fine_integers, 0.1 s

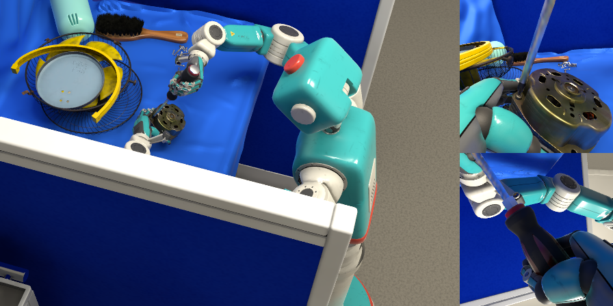R 424 -28 208, 56 78 27, -64 61 -46, 0, tips 11 28 78, 14 35 80, 3 29 77, -8 31 78, -18 35 71. L 461 -45 43, -41 -66 -63, -70 67 -25, 63, tips 8 15 78, 14 -70 81, 3 -71 82, -8 -70 80, -19 -66 69. Camera 67 981 1457, 12 -57 -81, -96 -27 4
42431,-2767,20830,-8662,9749,3887,0,1105,2794,7848,1432,3454,8049,330,2865,7733,-759,3105,7763,-1828,3523,7106,46148,-4452,4275,7976,-22191,6976,6340,775,1530,7797,1408,-7016,8145,299,-7121,8234,-824,-6953,7992,-1857,-6617,6901

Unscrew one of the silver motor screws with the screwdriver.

42782,-3301,20950,-6358,10379,2573,33,1252,5327,6157,1300,2205,7420,330,2966,7758,-752,3183,7723,-1665,3190,7006,46043,-4568,4111,7954,-22198,6945,6130,536,382,8130,1375,-5580,8422,303,-6099,8332,-841,-6542,8090,-1855,-6629,6932
